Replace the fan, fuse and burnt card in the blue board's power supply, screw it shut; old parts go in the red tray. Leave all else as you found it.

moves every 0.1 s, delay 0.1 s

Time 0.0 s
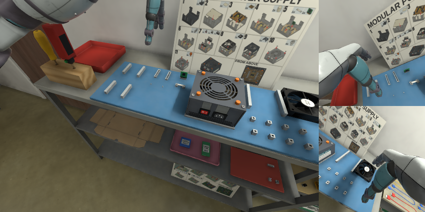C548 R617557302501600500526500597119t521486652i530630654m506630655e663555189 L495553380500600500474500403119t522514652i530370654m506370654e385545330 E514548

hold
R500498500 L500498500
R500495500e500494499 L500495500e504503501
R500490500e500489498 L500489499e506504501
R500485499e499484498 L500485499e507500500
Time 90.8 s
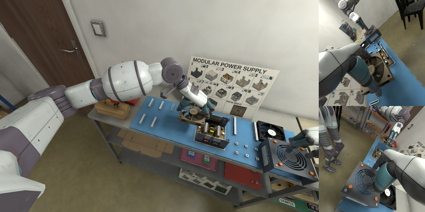C548 R639637305495600497406497534025t521525653i522587655m508555593e665564193 L535637358509599512406504533119t522514652i529373654m506375655e398597333 E514548

Rt500510500i500496500 L451502531e468487489
R498500502t500499500m500500499 L453502534e473489490
R492501507t500503499i501492499m500500498 L454503536e478492491
R486501513t500501500i500499500m501500500 L456504538e482492493
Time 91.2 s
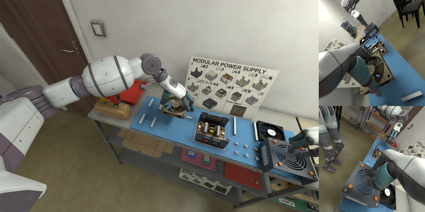C548 R639637305495600497406497534015t521533653i523582655m508555593e665565194 L518638369509599511406504534119t521514652i529373654m506375655e388593330 E514548

R481500518t500504500i500499500m500500501 L457504540
R479500520t500503501 L458504542
R475501522t500502500i500497500m499500500 L458505542
R473500524t501508498i502491498m500500497 L459505542
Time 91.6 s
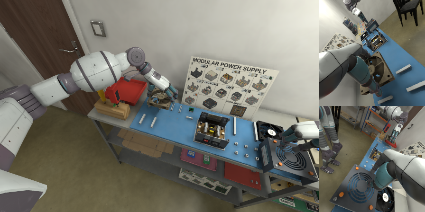C548 R631637313495600497406497534011t521535653i523579655m508555593e664574201 L498639388509599511406504534119t521514652i529373654m506375655e381590327 E514548

R472501523t500502500i500501500m501500500 L459505542
R472501522m500500501 L460505542e501493504
R471502520501501500500 L460504542e504492506
R470503518t500499500 L459504542t499482504i500512503m501506501e507493507
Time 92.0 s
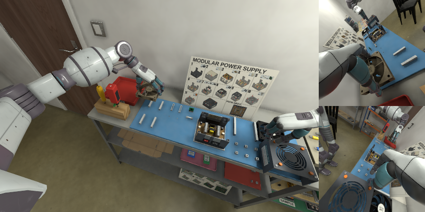C548 R621638321495600496406497533008t522538653i524578654m509554593e662581208 L483641403509599511406505534119t521514652i529373654m506375655e382589327 E514548

R470504516501502500500 L459504542e510495509
R469505515502502500500e495511515 L459505541e513494511
R468505513502503500500 L459505542e517493514
R467506510502503501500 L460504542e522491516
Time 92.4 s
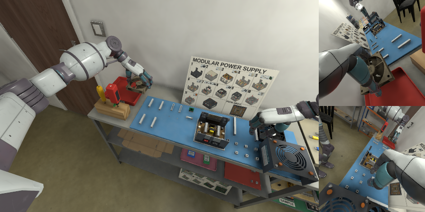C548 R607640329496600498407497536009t522537653i523579655m508555593e659588217 L464644422509599511406505534119t521513652i530373654m506374655e388586332 E514548

R466508508502503501500 L460506541e527490519
R466508507502503501500 L465511537e531491520
R466508507502503500500 L474521529e533495518
R467508506502503501500 L484533518
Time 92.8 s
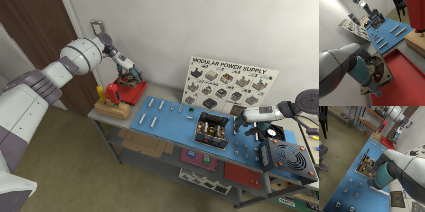C548 R593643333495600500408496540009t522537653i523579655m508555593e657593222 L449647439509599511406505534119t521513652i530373654m506374655e400583340 E514548

R470507506502503501500 L493537509
R473508506 L498535503
R477508505501501500500 L500526500
R481506505 L501517500
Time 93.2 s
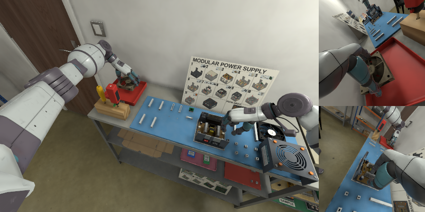C548 R581646336495600502410495543009t522537653i523579655m508555593e654598226 L445661442508599511406504533119t521513652i530373654m506374655e409587342 E514548

R486505504 L501512500
R489505503 L501509499
L500505500t501482504
hold
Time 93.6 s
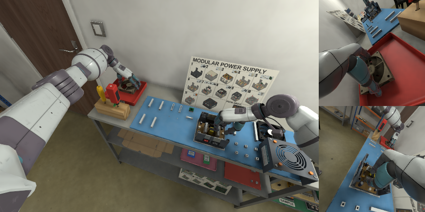C548 R575648338495600502410494543009t522537653i523579655m508555593e652601228 L446666442508599511406504533119t521513652i530373654m506374655e411588342 E514548

R500499500 L500499500
R500500500
R500504500 Lt501490503i499508502m500504500
R501512501 Lt500498500i500501500m500501500
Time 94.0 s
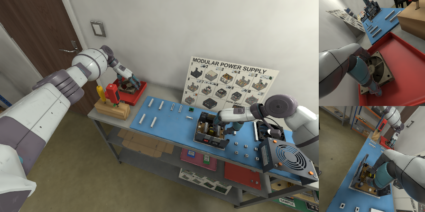C548 R575649338495600502410494543009t522537653i523579655m508555593e652601229 L445666442508599511406503533119t521513652i530373654m506374655e411588342 E514548

R502519501 Lt499500500i500499500m500499500
R501519501 Lt500499500
R500515500 Lt500499500i500500501m500499500
R500507500 Lt500502499i500501500m500499500
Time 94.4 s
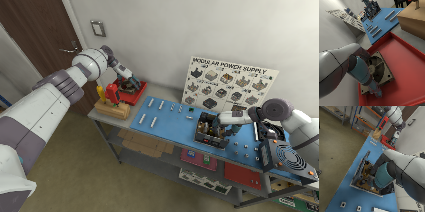C548 R576655338495600502410494543009t522537653i524579654m508555593e651603228 L445666442507599511406503533119t521515651i530370653m506373655e411588342 E514548

Lt500504497i500497499m500496499
Lt500509495i500495497m500491496
Rt500502500i499503501 Lt500511493i500483490m500488493
Rt500505500 Lt500508495i500486492m500490494
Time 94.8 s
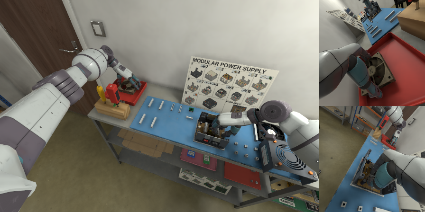C548 R576656338495600503410494543008t522537653i524577654m508555593e651604228 L445666442508599511406503533119t521522647i530369653m506366652e412588342 E514548

Lt500503498i500489493
Rt500504500 Lt503499501i500499499
Rt500504500 Lt503499501
Rt500504500 Lt501499500
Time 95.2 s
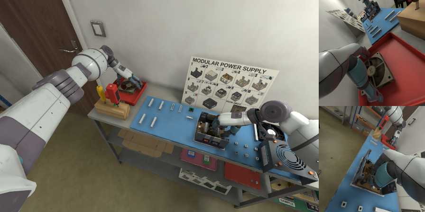C548 R576656338495600503410494543003t522542653i523577654m508555593e651604228 L445666442508599511406503533119t523526645i530357646m506358648e411588342 E514548

Rt500502499i500498499m500500499 Lt498500500
Rt501508497i502490498m500500496
Rt502516494i503482495
Rt502519493i503480493m500500496
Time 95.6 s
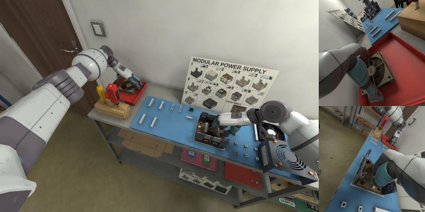C548 R576656338495600503410494543000t522546652i524575654m508555591e651604228 L445666442508599511406503533119t522526645i530358646m506358648e411588342 E514548

Rt502520493i503480493m500500496
Rt502519493i503482493m501500496
Rt501514495i502486495m501500496 L500496500
Rt501509497i502491497m500500496 L500487500
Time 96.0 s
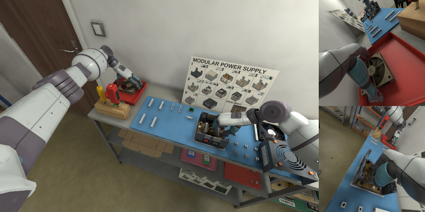C548 R576656338495600502410494543000t522546652i524574654m509555586e651604228 L445666442508599511406503533119t522526645i530358646m506358648e411588342 E514548

Rm500500496 L500478500
Rt501512496i502488496m500500496 L500471500
R500499500t501507498i501492498m500500496 L500472500e486489499
R500496500m500501497 L500476500
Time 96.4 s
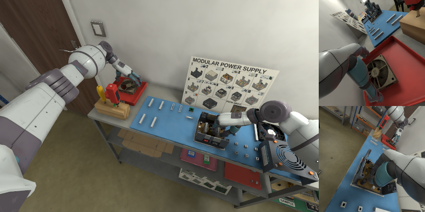C548 R576656338495600502410494543000t522546652i524575654m509555581e651604228 L446658442507599512406503533119t522526645i530358646m506358648e407586341 E514548

R500494500 L500485500
R500494500t501510497i501490497 L500492500
hold
R500500500t501508498i501492498
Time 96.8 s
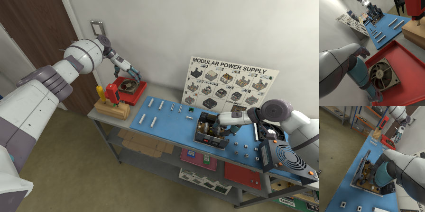C548 R576655338495600503410494543000t522546652i524575654m509556578e651603228 L445651442507599512406503533119t522526645i530358646m506358647e403583341 E514548

Rt501507498
hold
hold
Lt500499501i499502501m499505501
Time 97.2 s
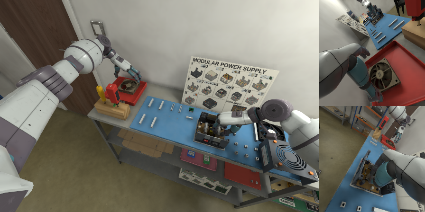C548 R576655338495600502410494543000t522546652i524575654m509556578e651603228 L445651442508599511406503533119t522526645i530358646m506358647e403583341 E514548

Lt500496503i497505503m499528500
Lt500491505i494509505m500570480
Lt500490505i493510505m502575455
Lt500490504m503549454
